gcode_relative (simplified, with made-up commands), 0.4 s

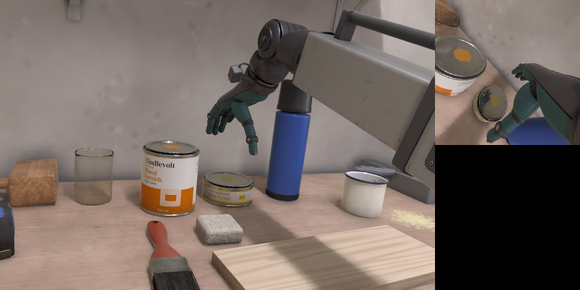R 646 -467 128, -1 -8 -100, 87 -50 3, 93, tips 15 -26 114, 21 119 109, 4 121 113, -13 121 109, -29 116 87. Camera 365 196 272, 41 -89 -21, -89 -44 10

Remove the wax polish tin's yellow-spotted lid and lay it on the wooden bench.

G91 G1 X6.7 Y-15.6 Z-42.7 A-0.9 B-0.5 C-3.5 S93.1
